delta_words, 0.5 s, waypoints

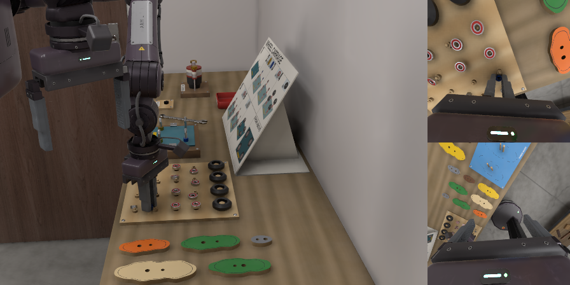R -187 259 660, 0 100 0, -77 0 -64, 110. L -155 557 962, 0 100 0, -43 0 -90, 13. Base. Camera 571, -1 39 92, 100 2 0

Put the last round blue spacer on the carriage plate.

R right 0 L right 5 up 73 away 37 tipaway 0 close 4 B500500500
